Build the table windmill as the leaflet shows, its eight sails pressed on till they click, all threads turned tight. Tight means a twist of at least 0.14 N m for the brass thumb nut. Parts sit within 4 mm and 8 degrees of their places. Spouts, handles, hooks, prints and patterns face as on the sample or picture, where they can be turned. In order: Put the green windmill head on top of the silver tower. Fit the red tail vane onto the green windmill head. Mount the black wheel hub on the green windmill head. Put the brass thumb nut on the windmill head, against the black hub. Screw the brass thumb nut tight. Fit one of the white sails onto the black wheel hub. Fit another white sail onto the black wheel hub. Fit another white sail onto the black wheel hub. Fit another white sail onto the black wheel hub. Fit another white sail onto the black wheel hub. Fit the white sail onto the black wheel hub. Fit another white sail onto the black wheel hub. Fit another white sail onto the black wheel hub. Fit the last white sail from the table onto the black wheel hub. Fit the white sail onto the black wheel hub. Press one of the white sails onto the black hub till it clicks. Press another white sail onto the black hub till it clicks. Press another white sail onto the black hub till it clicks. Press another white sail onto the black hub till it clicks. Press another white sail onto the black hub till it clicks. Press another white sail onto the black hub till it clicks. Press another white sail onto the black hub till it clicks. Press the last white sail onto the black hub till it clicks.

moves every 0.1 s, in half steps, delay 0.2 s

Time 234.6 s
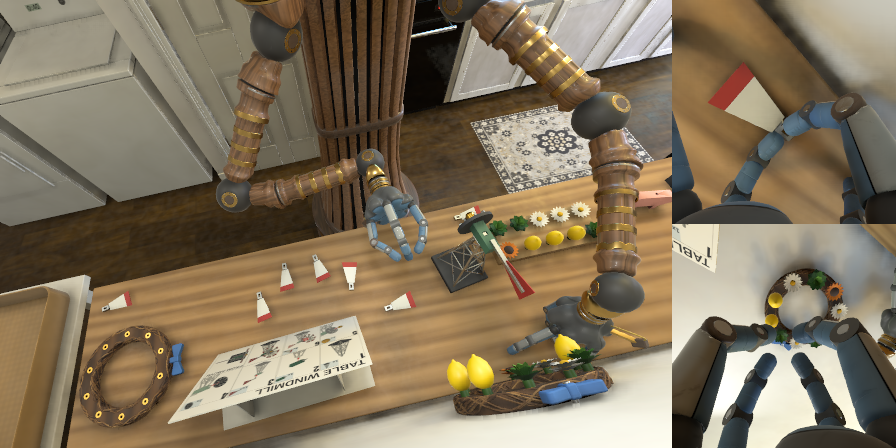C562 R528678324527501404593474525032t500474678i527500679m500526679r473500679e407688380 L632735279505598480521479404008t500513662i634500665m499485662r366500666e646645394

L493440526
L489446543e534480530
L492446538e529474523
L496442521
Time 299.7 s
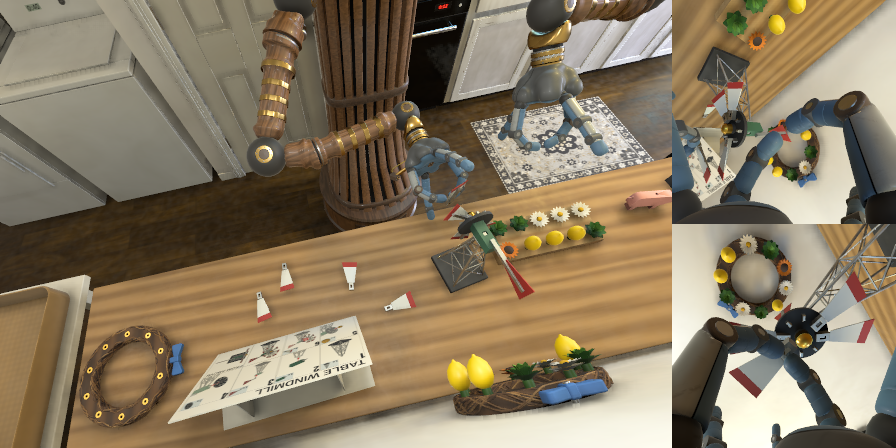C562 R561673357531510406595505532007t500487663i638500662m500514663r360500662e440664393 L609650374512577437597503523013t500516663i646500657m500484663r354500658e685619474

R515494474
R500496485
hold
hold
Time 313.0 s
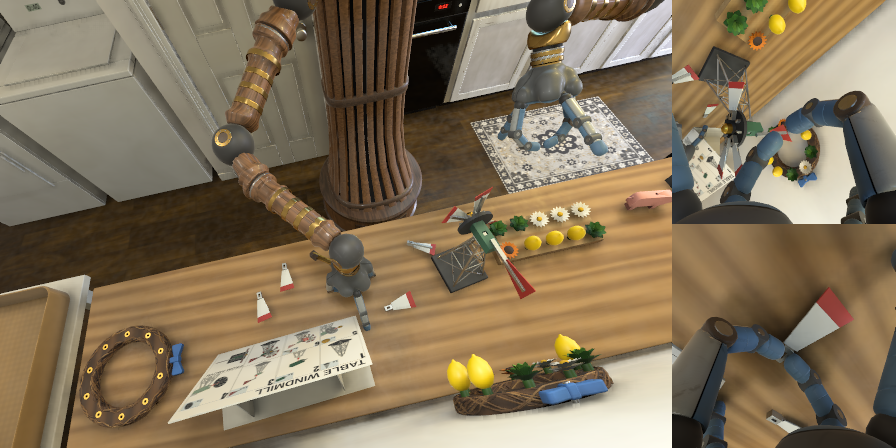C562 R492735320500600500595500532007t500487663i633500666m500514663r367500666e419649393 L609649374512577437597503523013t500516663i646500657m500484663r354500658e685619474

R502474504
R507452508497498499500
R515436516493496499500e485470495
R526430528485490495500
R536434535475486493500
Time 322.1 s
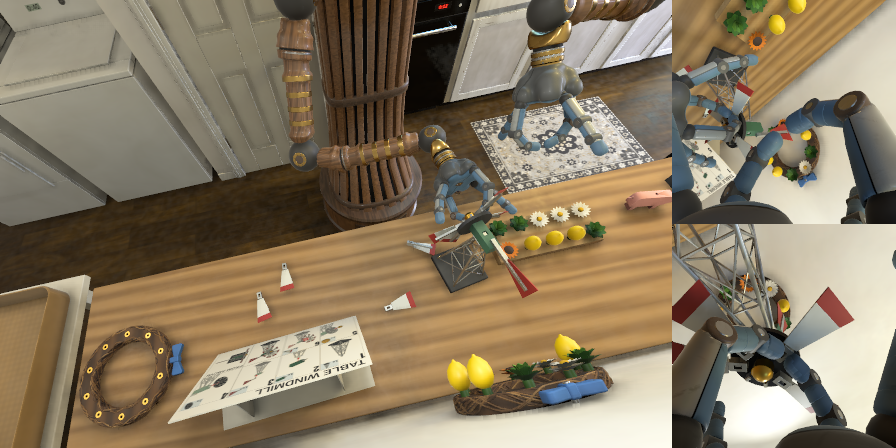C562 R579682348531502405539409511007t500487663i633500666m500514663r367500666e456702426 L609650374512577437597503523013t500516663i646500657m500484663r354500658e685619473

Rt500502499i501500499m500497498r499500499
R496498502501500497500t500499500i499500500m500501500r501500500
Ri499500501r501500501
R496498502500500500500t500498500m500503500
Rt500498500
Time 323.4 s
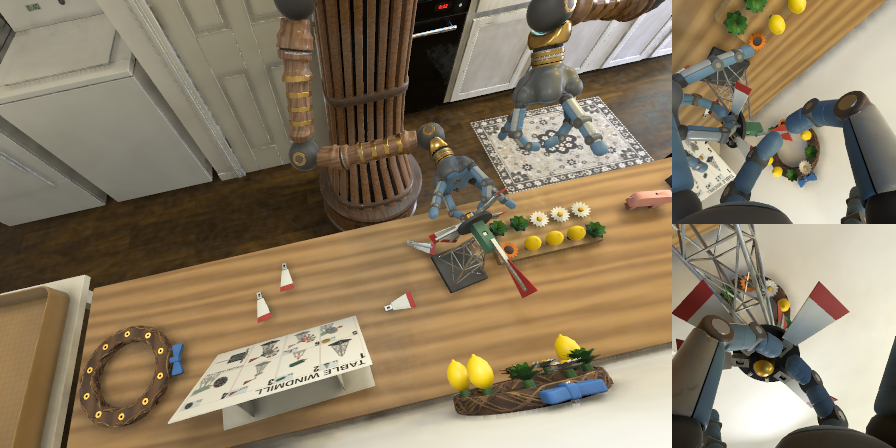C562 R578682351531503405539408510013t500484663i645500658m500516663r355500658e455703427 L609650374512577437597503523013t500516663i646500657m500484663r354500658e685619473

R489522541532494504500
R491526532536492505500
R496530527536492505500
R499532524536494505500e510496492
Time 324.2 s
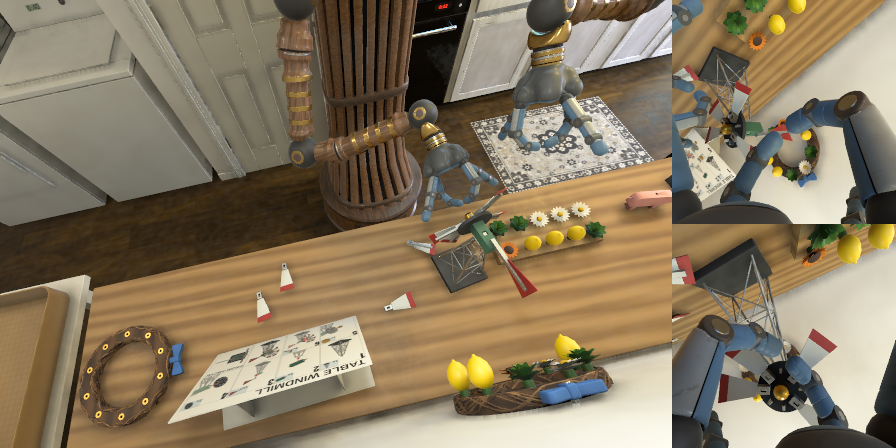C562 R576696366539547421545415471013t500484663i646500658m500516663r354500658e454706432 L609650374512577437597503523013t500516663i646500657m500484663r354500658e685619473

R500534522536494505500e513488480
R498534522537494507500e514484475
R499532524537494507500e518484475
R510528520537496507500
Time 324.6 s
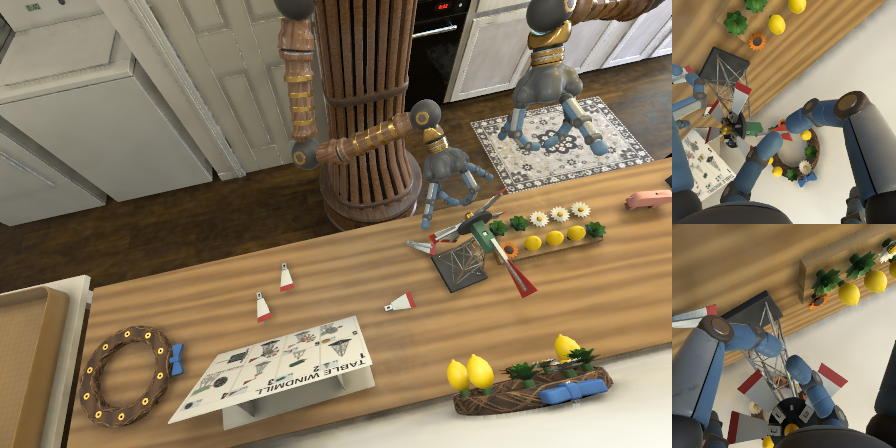C562 R576705371539568439550428452013t500484663i646500658m500516663r354500658e457705430 L609650374512577437597503523013t500516663i646500657m500484663r354500658e685619473

R523526514538496508500
R530526510538496508500
R532526504536496509500
R527534502531496507500
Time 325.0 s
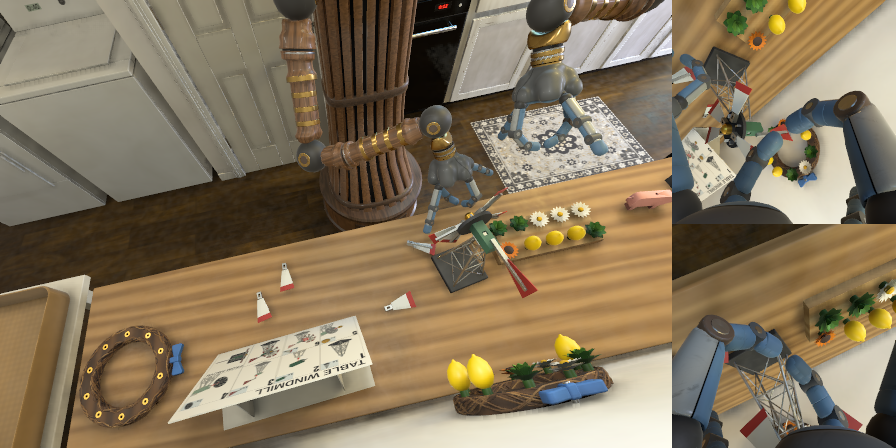C562 R580712375537585462555447435013t500484663i646500658m500516663r354500658e463701424 L609650374512577437597503523013t500516663i646500657m500484663r354500658e685619473

R520544501526498505500
R510542503516498502500
R503530501
R499516503
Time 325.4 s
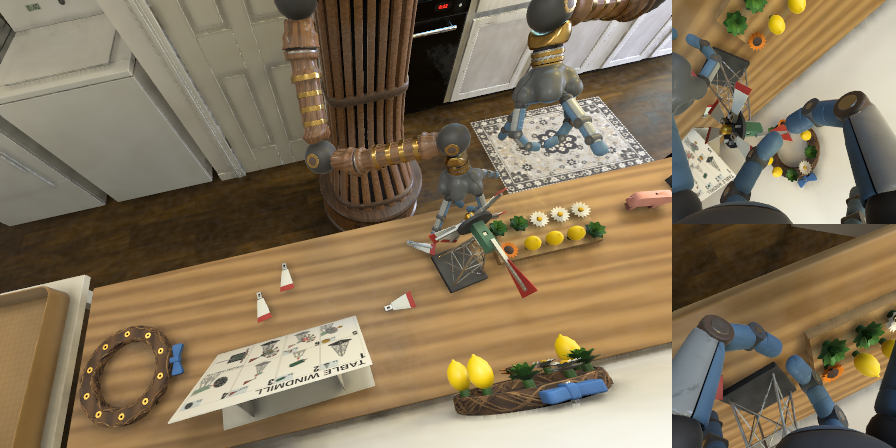C562 R586721376532593482559466427013t500484663i646500658m500516663r354500658e471696418 L609650374512577437597503523013t500516663i646500657m500484663r354500658e685619473

hold
hold
R498508501e498496496
R498520501
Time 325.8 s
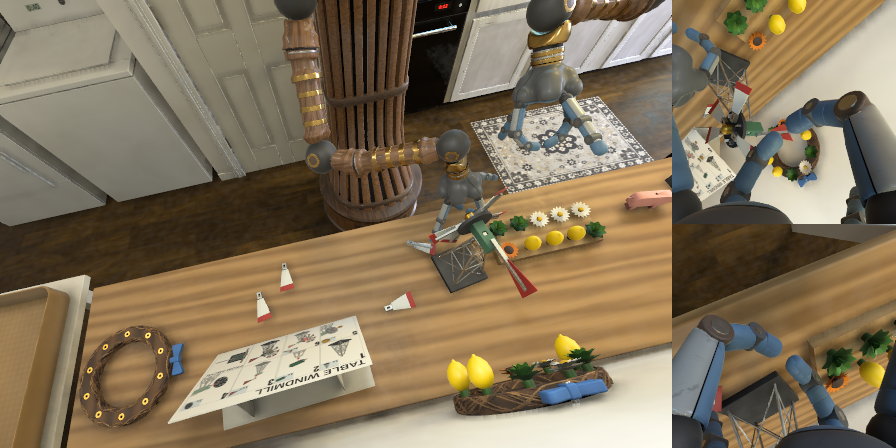C562 R586724376533593483559466427013t500484663i646500658m500516663r354500658e471697419 L609649374512577437597503523013t500516663i646500657m500484663r354500658e685619473

R497528499
R498532501
R498526501
R496520502498500501500
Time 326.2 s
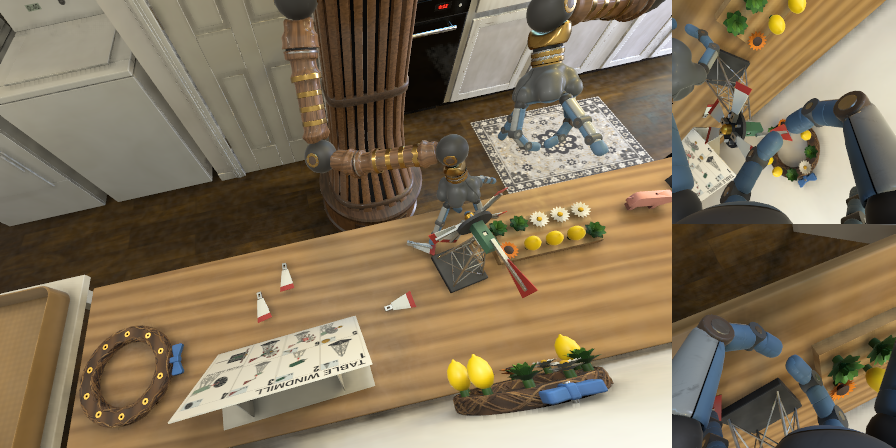C562 R586729376533593483559466427013t500484663i646500658m500516663r354500658e470698420 L609650374512577437597503523013t500516663i646500657m500484663r354500658e685619473

R496512502r498500498
R498512501
R497508499
hold
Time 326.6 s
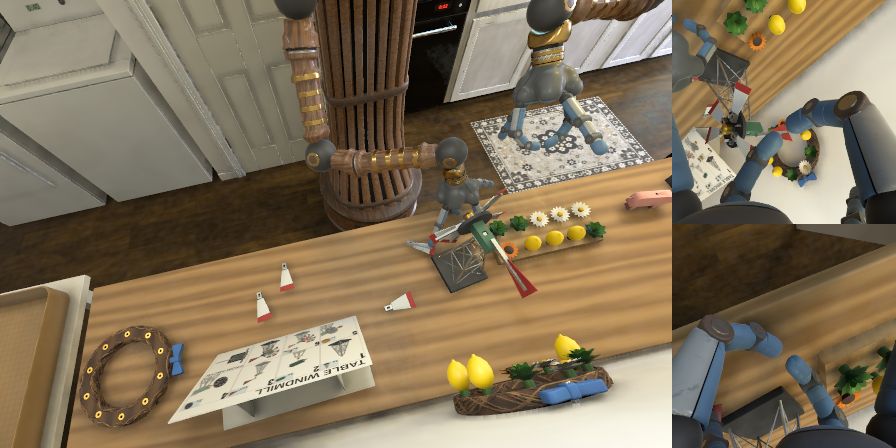C562 R586733377531593482560466428013t500484663i646500658m500516663r353501656e470699422 L609649375512577437597503523013t500516663i646500657m500484663r354500658e685619474

Rr499498499
hold
R493502499r499498499
R486502502r500497499
R476502503
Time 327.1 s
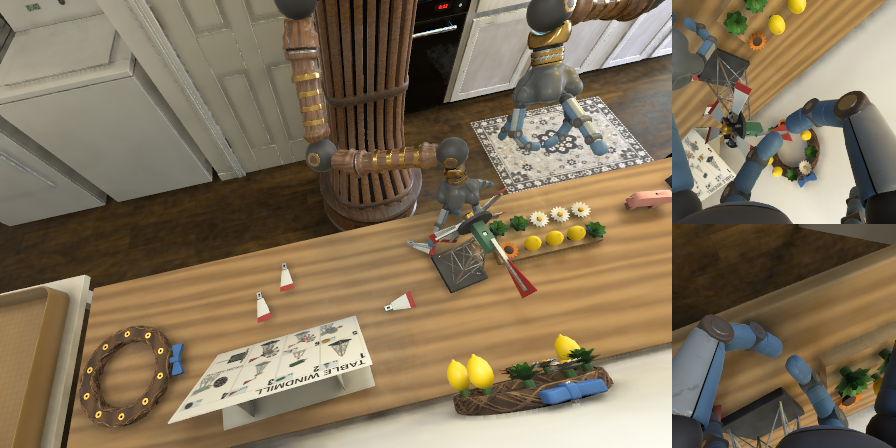C562 R586733377530593481560466428013t500484663i646500658m500516663r352501656e470699422 L609650374512577437597503523013t500516663i646500657m500484663r354500658e685619473

R468502506r500497500
R465502510
R463502509r498497497
R464502508e474514517
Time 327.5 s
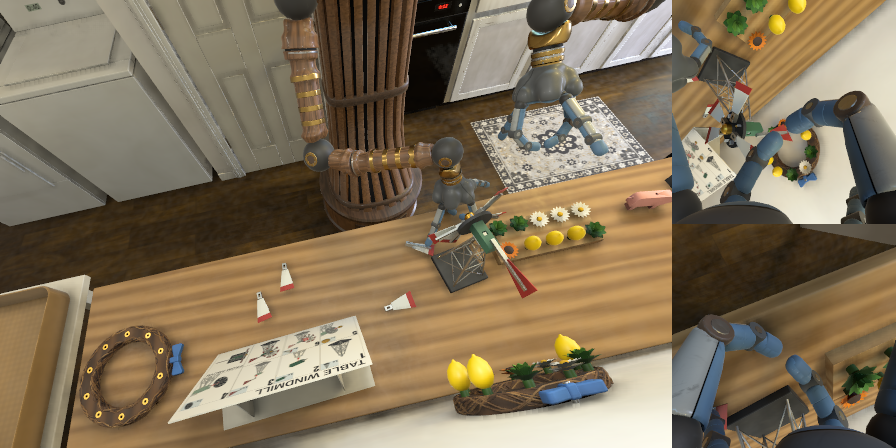C562 R582733377531593481560465428013t500484663i646500658m500516663r356501659e467701424 L609650374512577437597503523013t500516663i646500657m500484663r354500658e685619473

R465500510r499500498
R465500510r497500496
R465500510r497500495
R465500510r496499495
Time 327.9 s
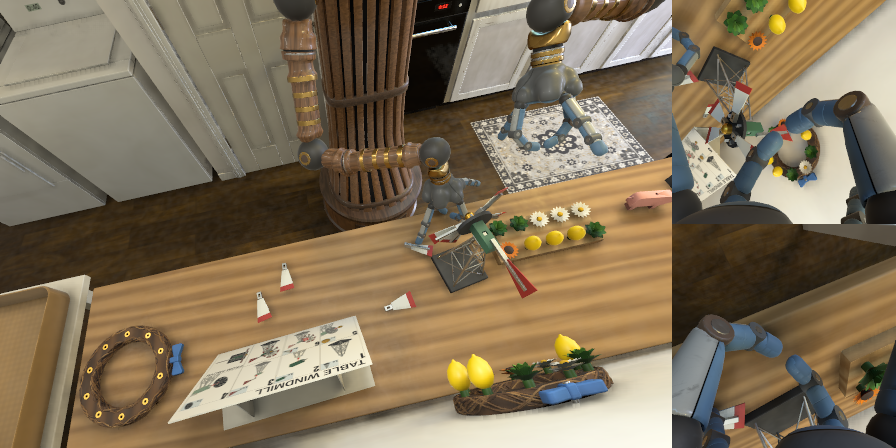C562 R575734379532593482560465428013t500484663i646500658m500516663r357499660e462705429 L609650374512577437597503523013t500516663i646500657m500484663r354500658e685619473

R465500510r496499494
R465500510r495499493
R465500510r493499492
R465500510r493499491
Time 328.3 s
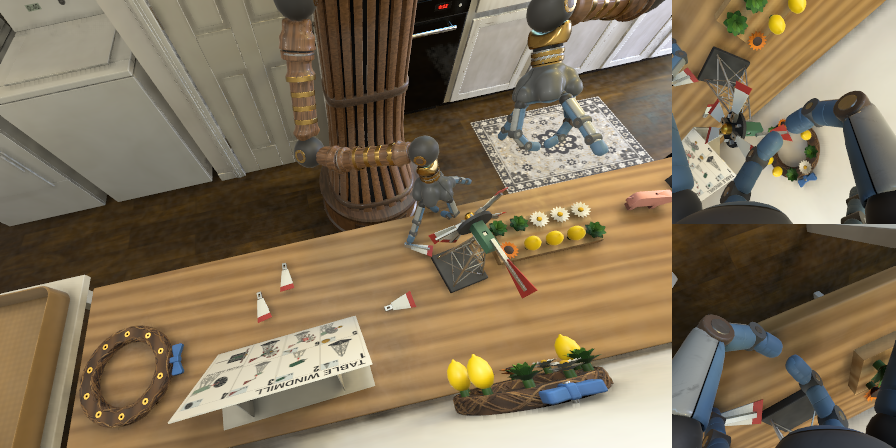C562 R568734381532593482560465428013t500484663i646500658m500516663r357500661e458708435 L609650374512577437597503523013t500516663i646500657m500484663r354500658e685619473

R465500510r492499490
R465500510r492499489e483508522
R465500510r495499492
R465498510r495500494
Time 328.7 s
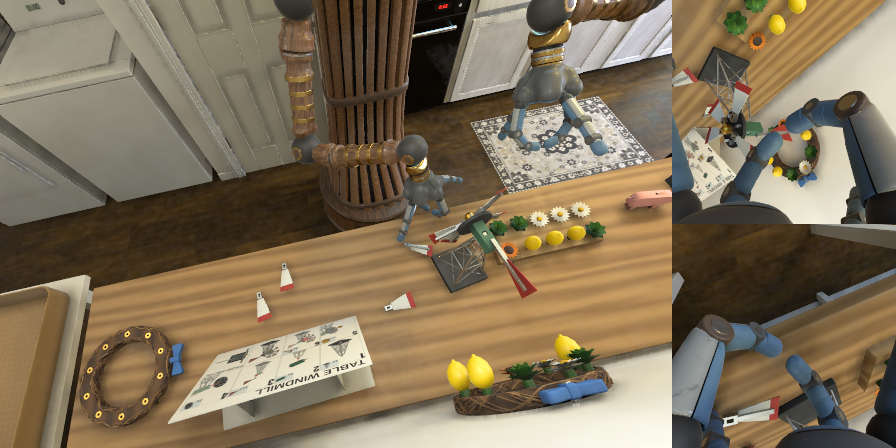C562 R561734382532593482560465428013t500484663i646500658m500516663r354500658e455711441 L609650374512577437597503523013t500516663i646500657m500484663r354500658e685619474

R469494508r502501501
R473488509r501501500
R483468505r500501500
R493450503
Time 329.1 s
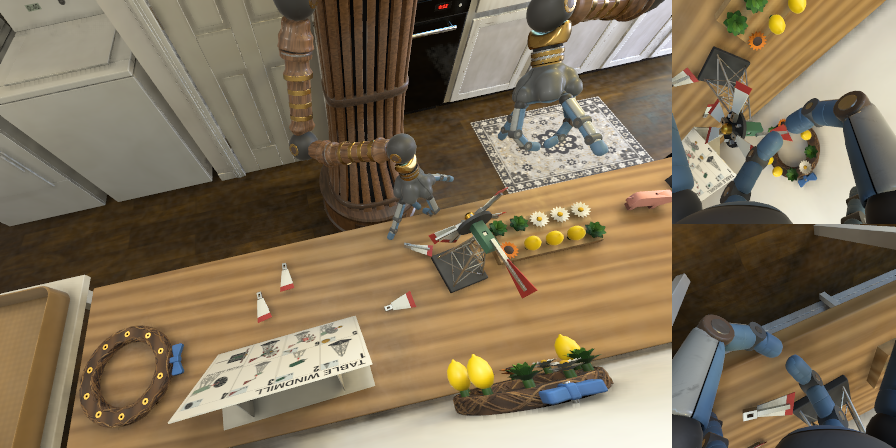C562 R554733384533593482559465427013t500484663i646500658m500516663r354499657e452713448 L609650374512577437597503523013t500516663i646500657m500484663r354500658e685619474

R498452501r497500497
R500464500r495500496
R498480501
Rr496500497
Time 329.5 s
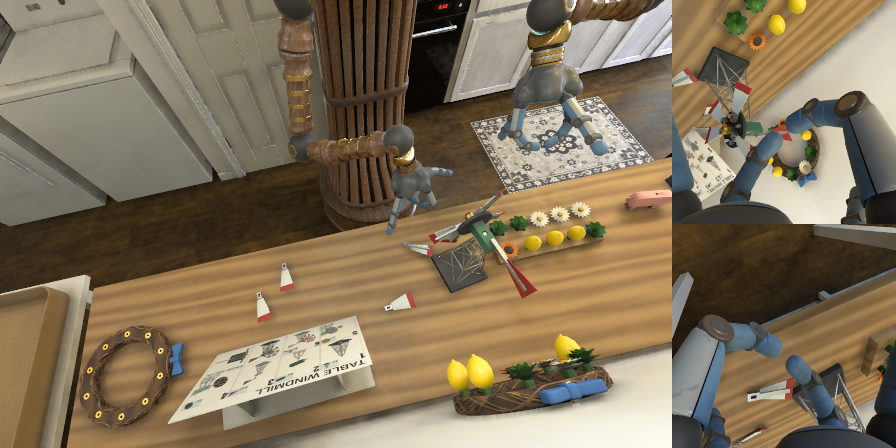C562 R552725385532593482559466427013t500484663i646500658m500516663r357500660e451712443 L609650374512577437597503523013t500516663i646500657m500484663r354500658e685619474

Rr499500499
hold
R500500500
R511500495
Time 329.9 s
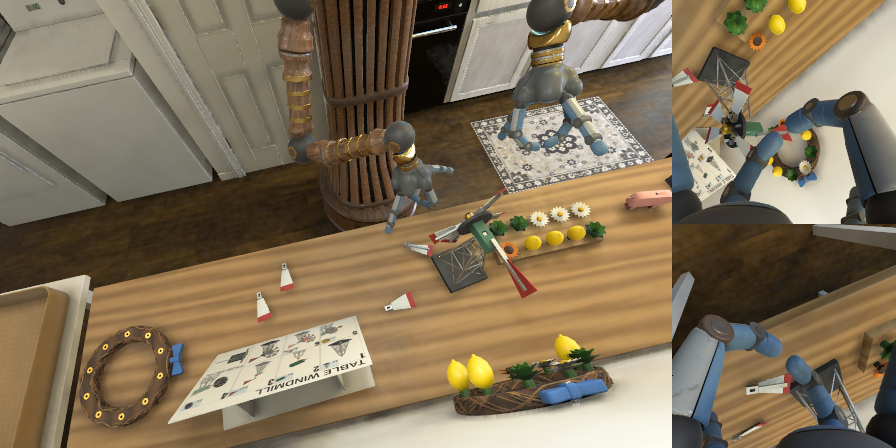C562 R552723385532593483559466427013t500484663i646500658m500516663r353500657e452711441 L609650374512577437597503523013t500516663i646500657m500484663r354500658e685619474

R523502488
R543504478e516474448
R561504469
R572504464
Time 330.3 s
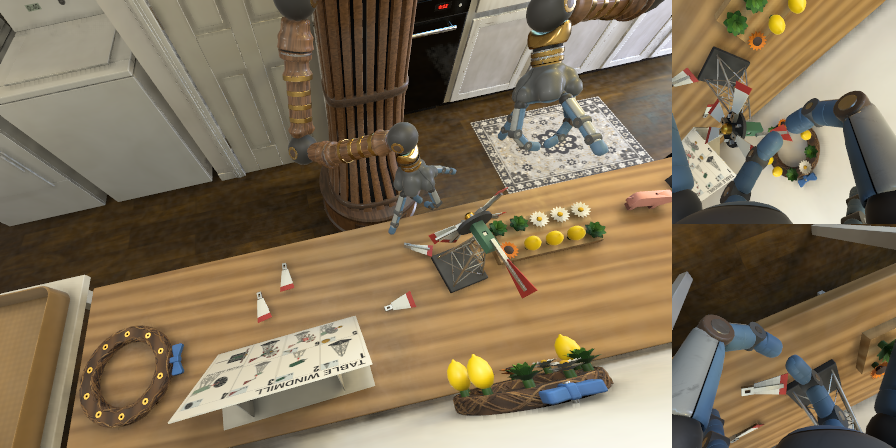C562 R555723383532593483559466427013t500484663i646500658m500516663r356500659e453710439 L609649374512577437597503523013t500516663i646500657m500484663r354500658e685619474

R572504464
R571504467
R567506469
R549514476
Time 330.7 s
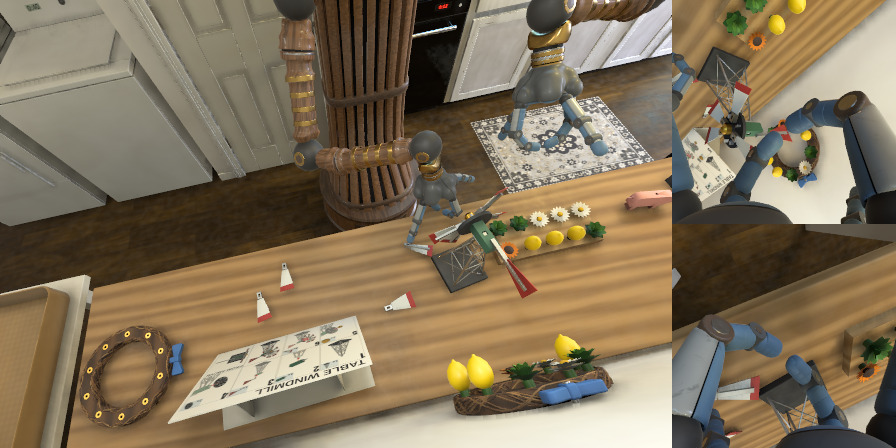C562 R570724376531593483560467427013t500484663i646500658m500516663r356500659e460702425 L609650374512577437597503523013t500516663i646500657m500484663r354500658e685619473

R526524485
R509526494
R500522500e495504504
R497516503
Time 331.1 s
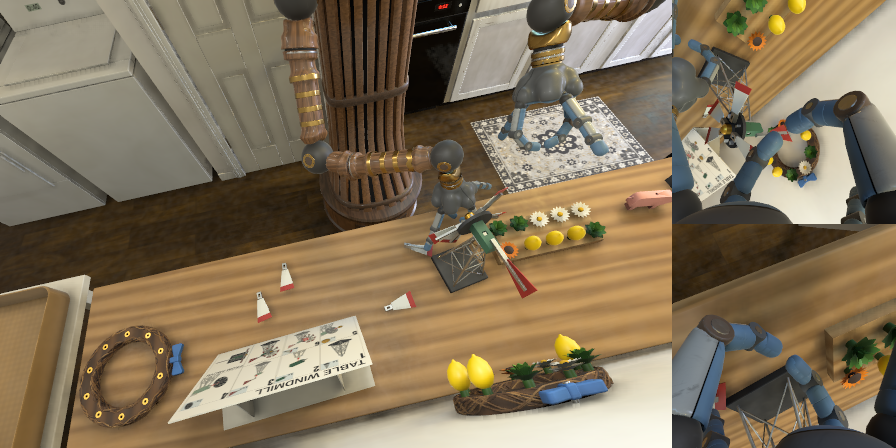C562 R581728370532593483560467427013t500484663i646500658m500516663r356500659e468698419 L609650374512577437597503523013t500516663i646500657m500484663r354500658e685619473

R497512503
R495512504r501498501
R491512504
R487512505r501497501
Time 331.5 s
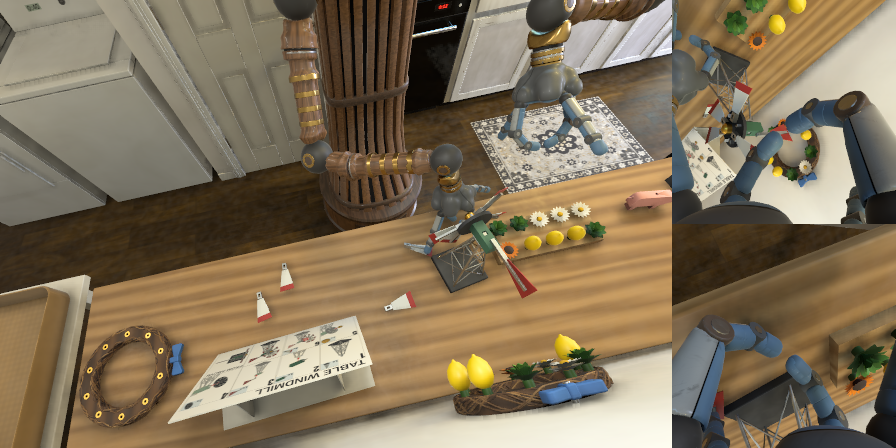C562 R581731370531593482560466428013t500484663i646500658m500516663r354502658e467698420 L609649374512577437597503523013t500516663i646500657m500484663r354500658e685619473

R483512507r501495501
R478512509
R475510512r501494500
R471510514r501493500
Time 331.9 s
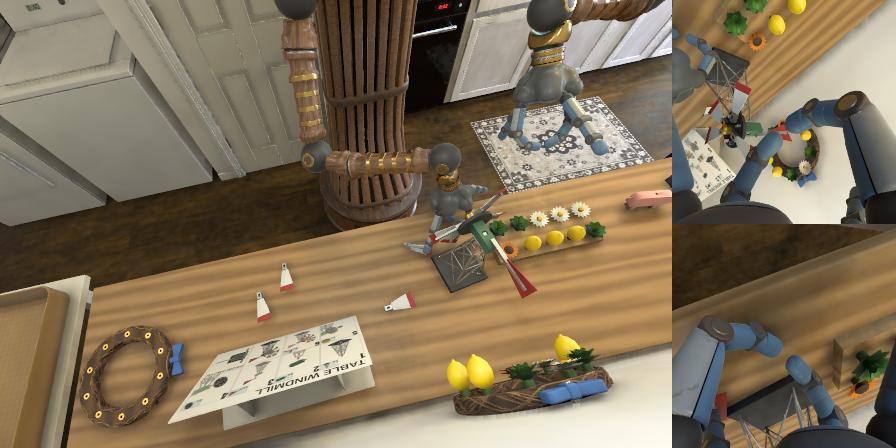C562 R580733371530593480561465429013t500484663i646500658m500516663r353504657e466699422 L609650374512577437597503523013t500516663i646500657m500484663r354500658e685619473

R469508515r502493501
R469502515r503497502
R469502519r503495502
R469502519r503495502
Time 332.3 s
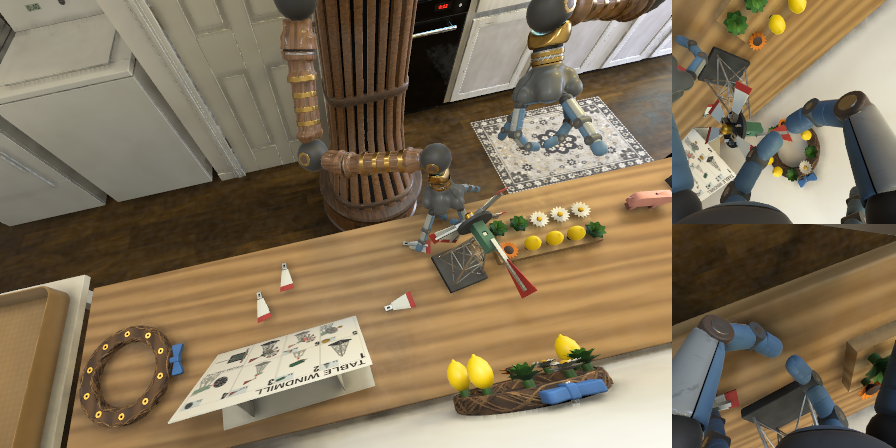C562 R574734373531593481561465429013t500484663i646500658m500516663r356501659e462703426 L609650374512577437597503523013t500516663i646500657m500484663r354500658e685619473

R470506516r494495494
R470506516r493495492
R470506516r492495491
R469504515r494495492e482512525
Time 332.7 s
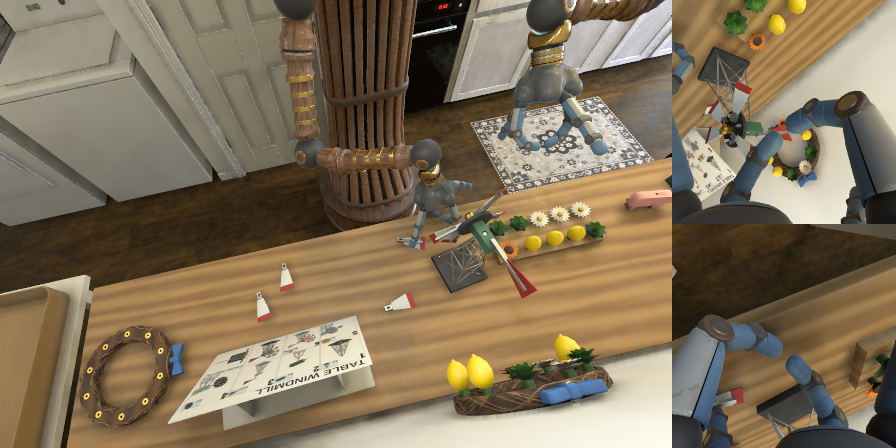C562 R568733376531593481561465429013t500484663i646500658m500516663r360501663e459706431 L609649374512577437597503523013t500516663i646500657m500484663r354500658e685619473

R470502516r495496493
R470502516r500497498
R470502516r499498497
R470502516r498498496
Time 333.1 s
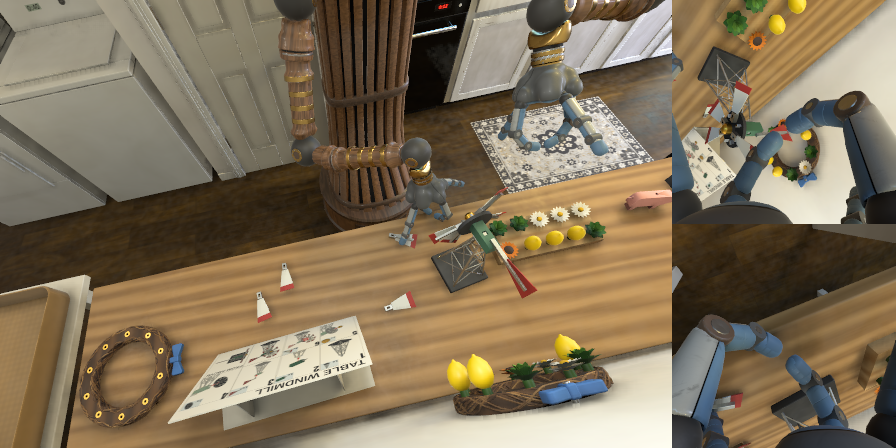C562 R562734379531593481560465428013t500484663i646500658m500516663r354498658e455709437 L609650374512577437597503523013t500516663i646500657m500484663r354500658e685619473

R470502516r497499495
R472500516r496499494
R475492512r495500492
R484468509r494500491
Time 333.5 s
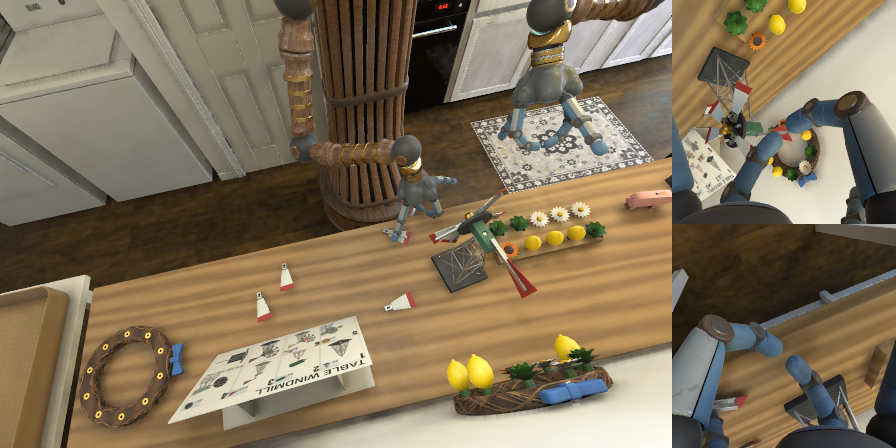C562 R556734382532593481560465428013t500484663i646500658m500516663r355498658e453712444 L609650374512577437597503523013t500516663i646500657m500484663r354500658e685619474

R493448503r494502493
R498450501r498502498
R499464503r500502500
R498480501r500501500
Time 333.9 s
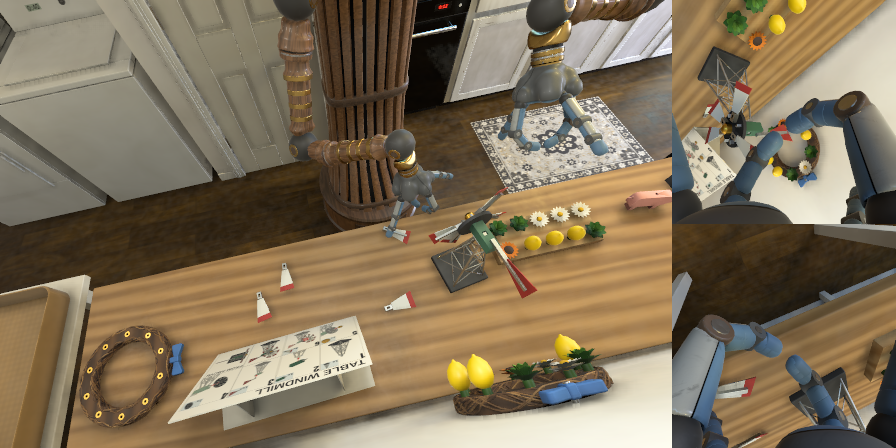C562 R553728384532593482559465427013t500484663i646500658m500516663r353498657e452712444 L609649374512577437597503523013t500516663i646500657m500484663r354500658e685619474

R499492503
Rr497500497
hold
R496498500t500498500m500502500
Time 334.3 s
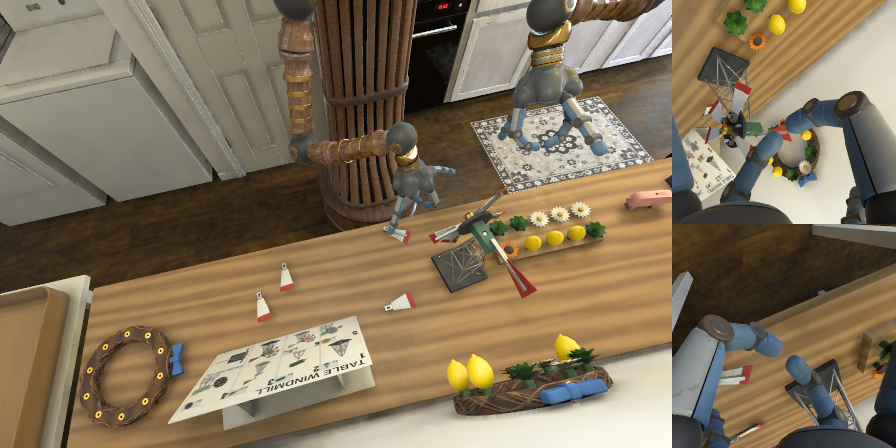C562 R553723384532593483559466427013t500484663i646500658m500516663r356500659e452710440 L609650374512577437597503523013t500516663i646500657m500484663r354500658e685619474

R490492497
R484480493e491490482
R472464485e484484472
R459452478502502499500e482480466
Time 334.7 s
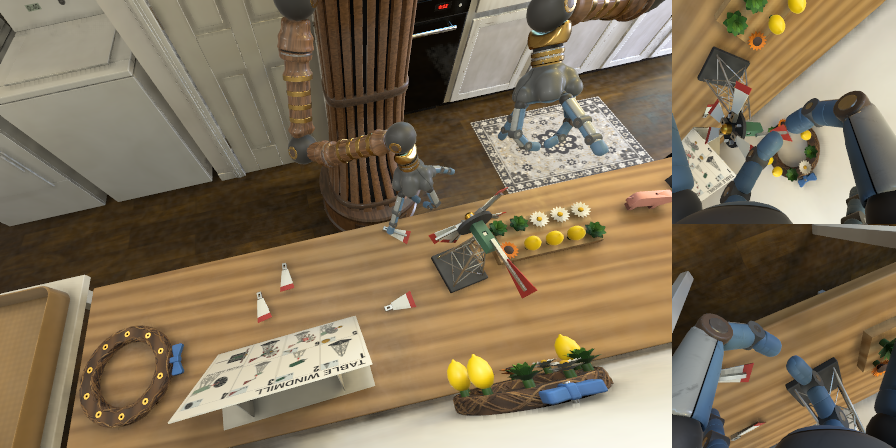C562 R552722383532593483559466427016t500482663i646500658m500518663r356500660e452710440 L609650374512577437597503523013t500516663i646500657m500484663r354500658e685619474

R451450470504508500500e482476462
R453456463508514503500e477466449
R465474467512522504500e476460445
R476490473515530505500e480462450
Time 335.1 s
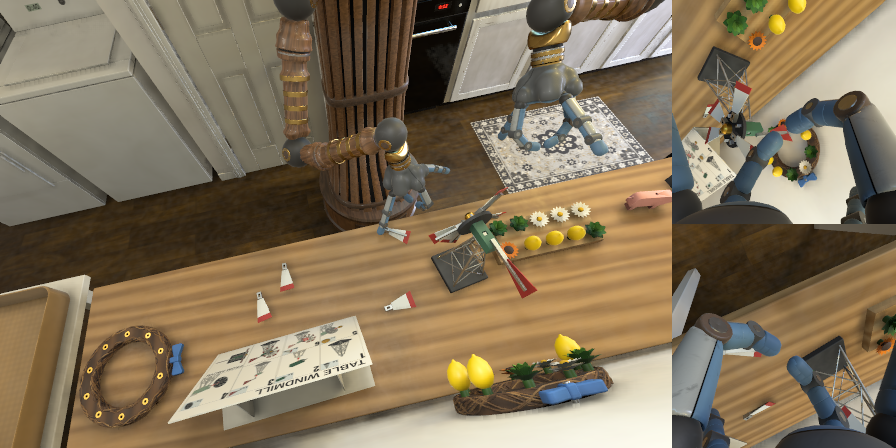C562 R544712378531593483556467424017t500482663i646500658m500518663r356500660e448707434 L609649374512577437597503523013t500516663i646500657m500484663r354500658e685619474

R480500478513532506500e486466456
R481504480514532507500e486470460
R480506482513534506500e486470465
R479508485513534506500e485472469
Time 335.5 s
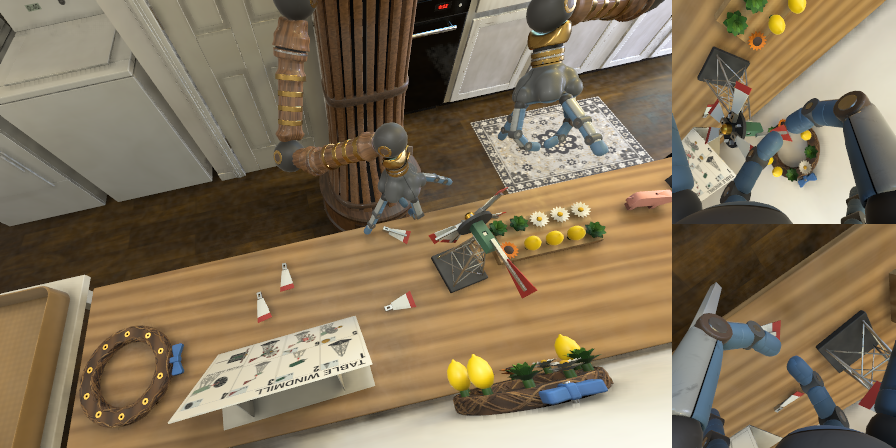C562 R538710371524596487539478411017t500482663i646500658m500518663r356500660e444699424 L609650374512577437597503523013t500516663i646500657m500484663r354500658e685619474

R475508491511532506500e482474473
R472508494511532506500e482474477
R471508499512534508500e483476479
R473506502510534509500e484476481
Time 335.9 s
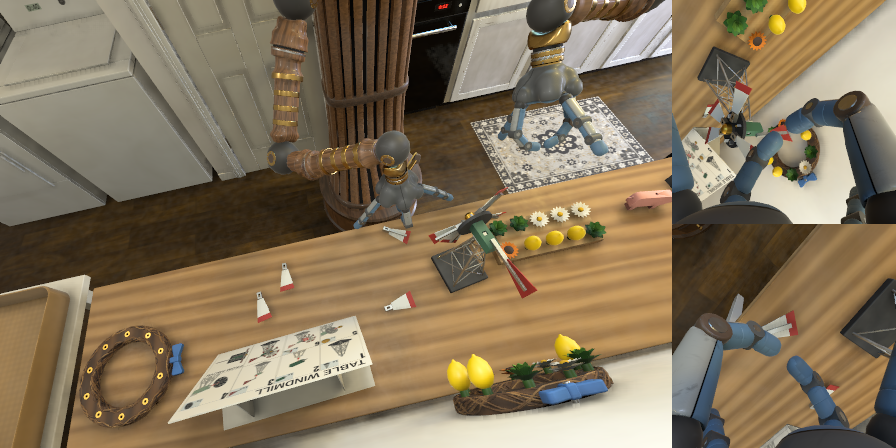C562 R533712369516598491515488402017t500482663i646500658m500518663r356500660e440693417 L609650374512577437597503523013t500516663i646500657m500484663r354500658e685619474

R473508507508534510500e482478483
R473508509507534508500e482478483
R476510510507532508500e485480484
R477514507508532510500e487478484
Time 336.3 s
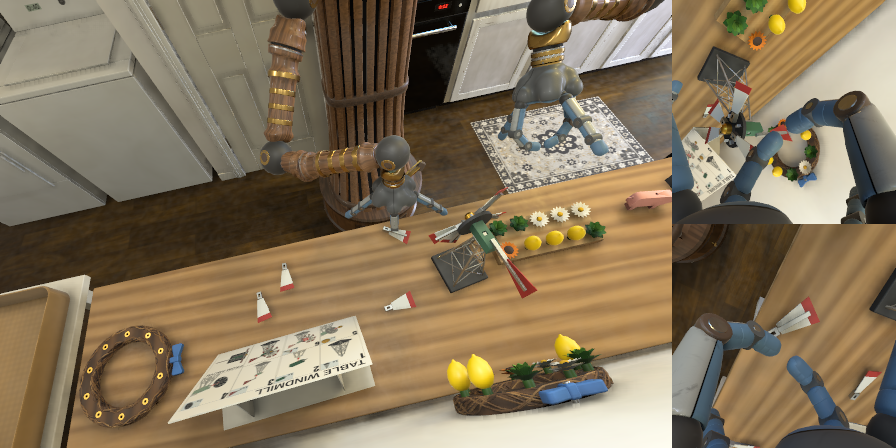C562 R527715369508600495489496401017t500482663i646500658m500518663r356500660e436688413 L609650374512577437597503523013t500516663i646500657m500484663r354500658e685619474

R484524502507530508500e491478482
R494528496505524507500e492476480
R510526492503512503500e500470472
R524520484e505462465
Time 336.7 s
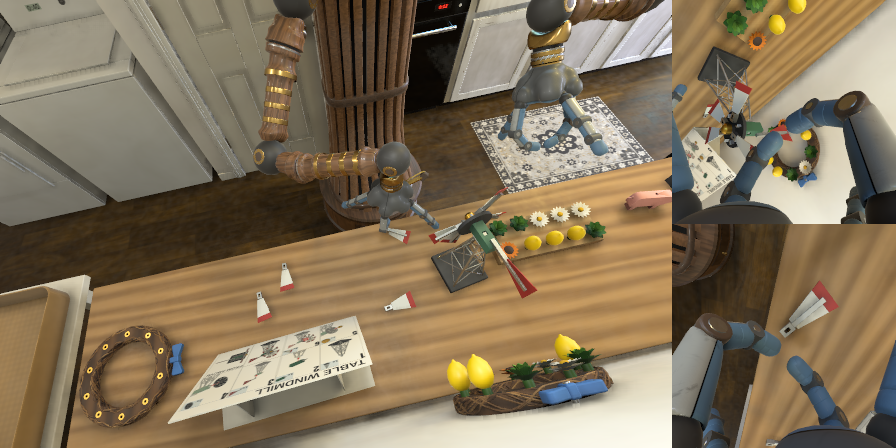C562 R523719370501600499466499406017t500482663i646500658m500518663r356500660e433684410 L609650374512577437597503523013t500516663i646500657m500484663r354500658e685619474

R534510478500500500500e513454458
R538500476e519450456
R531498481e518460465
R521498487e513472478
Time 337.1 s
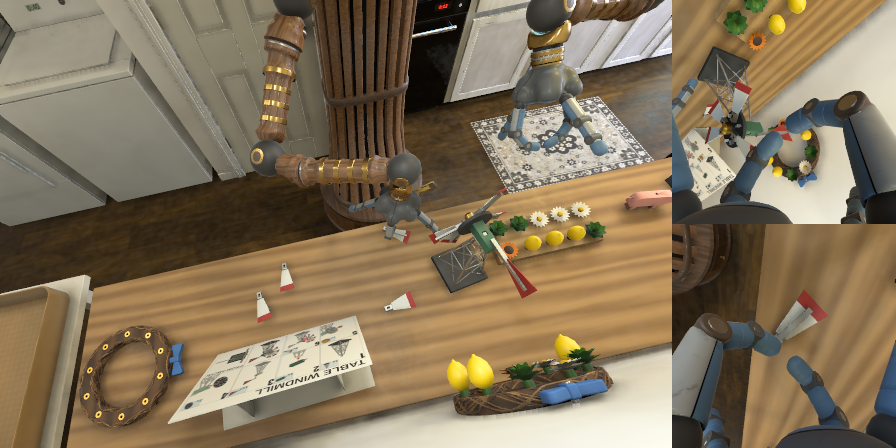C562 R529723366499600500463500407017t500482663i646500658m500518663r356500660e434676403 L609649374512577437597503523013t500516663i646500657m500484663r354500658e685619474

R509498494e506486489
R500498500
hold
hold
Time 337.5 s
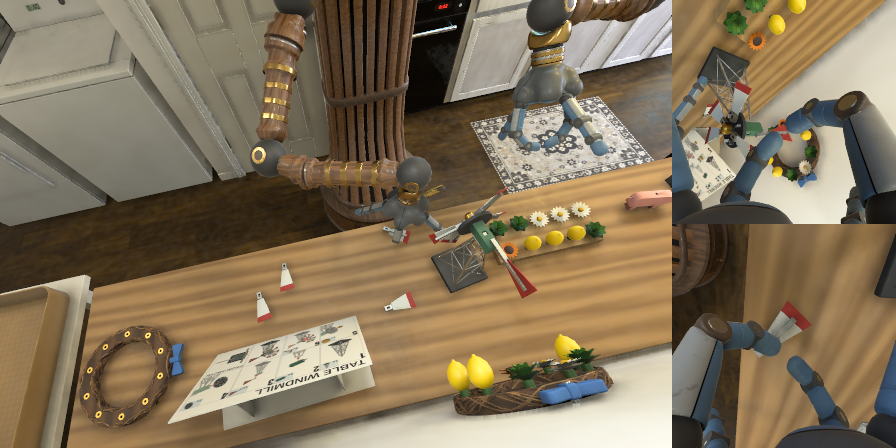C562 R534723363499600500463500407017t500482663i646500658m500518663r356500660e437669397 L609650374512577437597503523013t500516663i646500657m500484663r354500658e685619474

R501514502
R501530502
R501546502499500498500
R501554502
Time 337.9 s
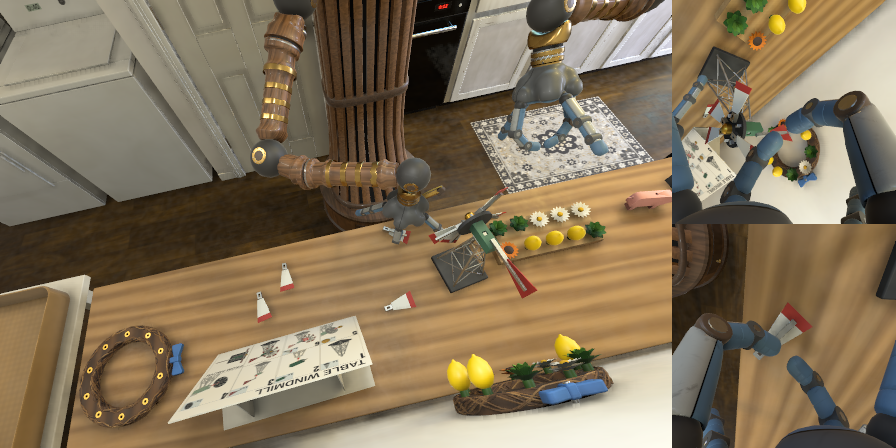C562 R534725363500600500463500407017t500482663i646500658m500518663r356500660e437670398 L609650374512577437597503523013t500516663i646500657m500484663r354500658e685619474

R502544504e504514509
R499526503
R498510501
hold
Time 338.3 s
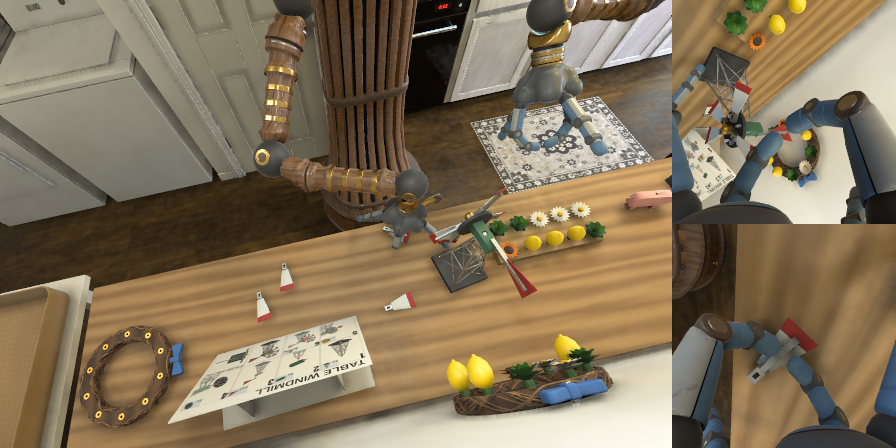C562 R534735363500600500463500407017t500482663i646500658m500518663r356500660e437674401 L609649374512577437597503523013t500516663i646500657m500484663r354500658e685619474

hold
Rt500503500m500497500r498500498
Rt500505500m500495500
Rt500505500m500495500
Rt500506500m500495500
Rt500505500m500495500
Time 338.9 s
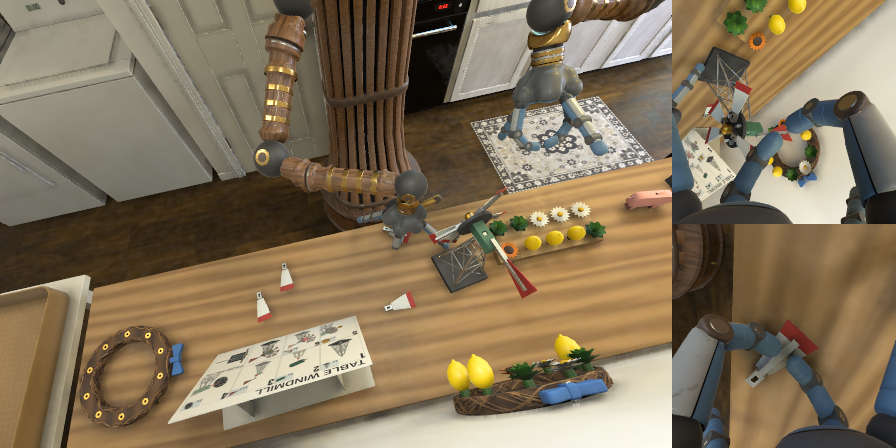C562 R534736363500600500463500407012t500484663i646500658m500516663r357500660e437675401 L609650374512577437597503523013t500516663i646500657m500484663r354500658e685619474

Rt500505500m500495500
Rt500501498m500498498
Rt500503496i497500503m500495495r499500499
Ri494500505r502500502
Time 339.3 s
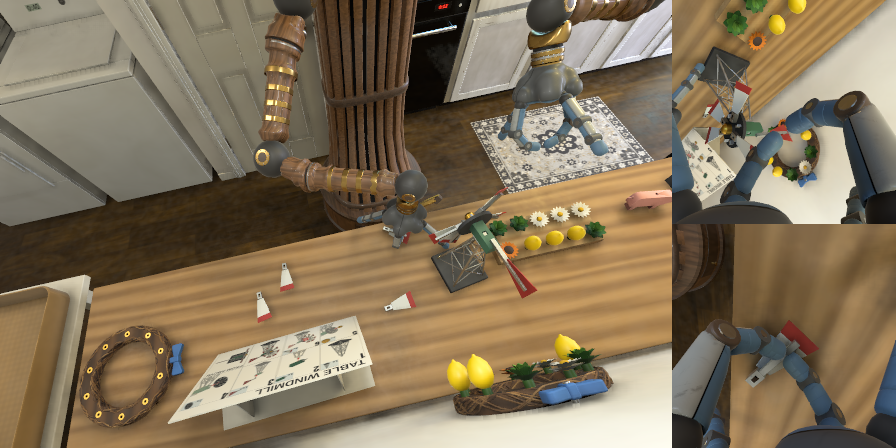C562 R534736363500600500463500407002t500490664i646500658m500512664r357500660e437675401 L609650374512577437597503523013t500516663i646500657m500484663r354500658e685619474

Rt500503498i492500506r503500503
Ri492500506m500494496r503500503
Ri493500505r503500502
Ri494500504r502500502
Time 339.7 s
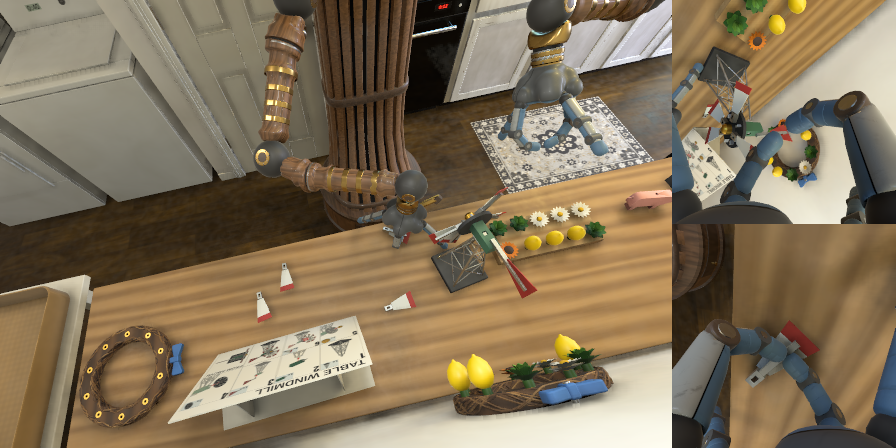C562 R534736363500600500463500407001t500490661i640500662m500512663r360500663e437675401 L609650374512577437597503523013t500516663i646500657m500484663r354500658e685619474

Ri494500504r502500502
Ri495500503r504500503
Ri502500498r498500498
Ri502500498r498500498
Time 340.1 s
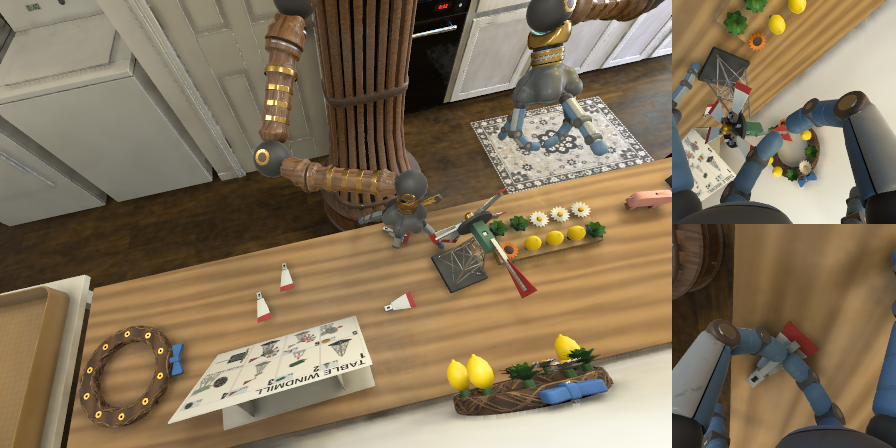C562 R534736363500600500463500407001t500491662i632500667m500512663r363500665e437675401 L609650374512577437597503523013t500516663i646500657m500484663r354500658e685619474

Rr498500498
Ri502500498
Rr498500498
Ri502500498r498500498
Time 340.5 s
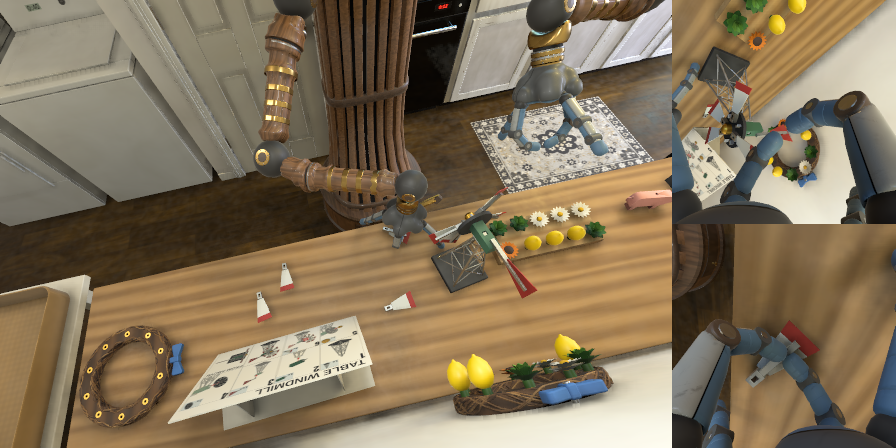C562 R534736363500600500463500407001t500491662i633500667m500512663r367500669e437675401 L609650374512577437597503523013t500516663i646500657m500484663r354500658e685619474

Ri503500497r498500499
hold
hold
hold
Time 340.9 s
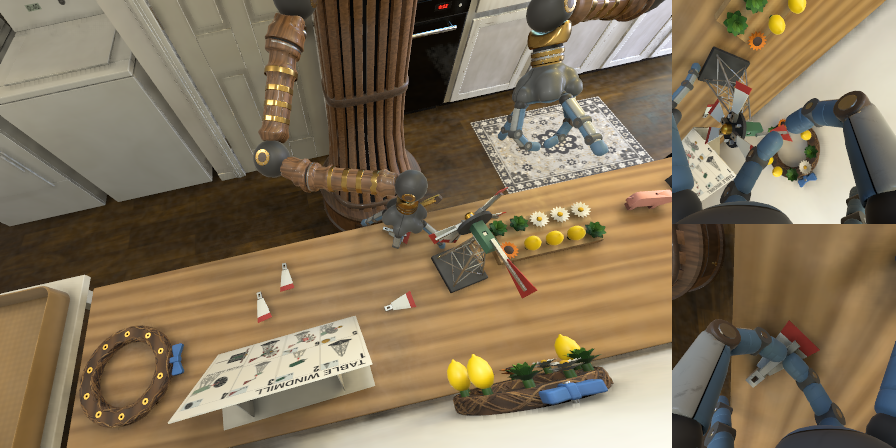C562 R534736363500600500463500407001t500491662i635500664m500512663r372500672e437675401 L609650374512577437597503523013t500516663i646500657m500484663r354500658e685619474

R497488503
R495474504
R494450511502500495500
R489434522504500488500e474494504
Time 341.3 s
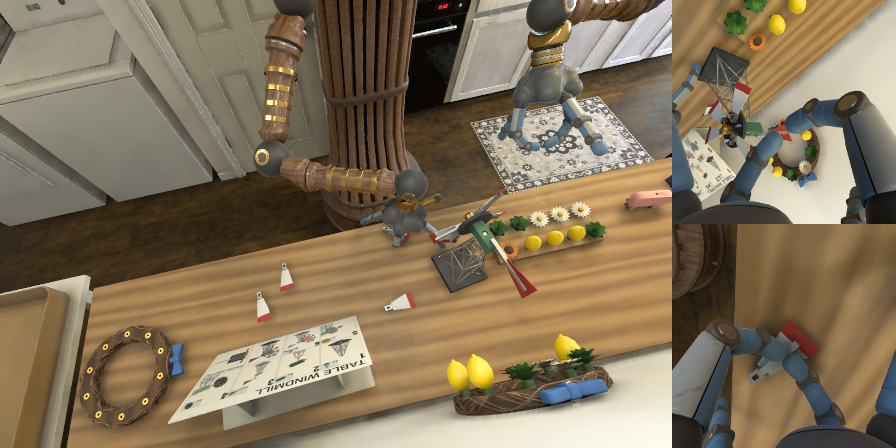C562 R534734364500600500463500407001t500490662i637500663m500511663r370500670e437675401 L609650374512577437597503523013t500516663i646500657m500484663r354500658e685619474

R482438531508500477500e453508523
R480452536512500467500e443528545
R477466539515502464500
R477476539515502464500
